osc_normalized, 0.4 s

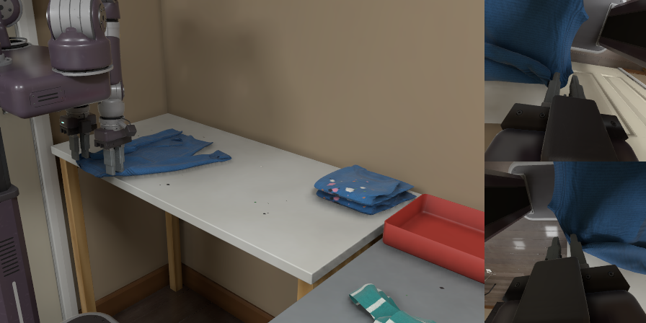R 214 -30 30, -6 -2 -100, 98 16 -6, 22. L 203 131 33, -7 0 -100, -100 1 7, 22. Base. Camera -544 -1234 624, 67 63 -38, 68 -73 0

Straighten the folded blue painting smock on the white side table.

[-0.056, -0.038, 0.164, -0.016, 0.057, -0.019, 0.54, -0.080, 0.000, 0.131, -0.002, 0.100, 0.001, 0.54, 0.000, 0.000, 0.000]
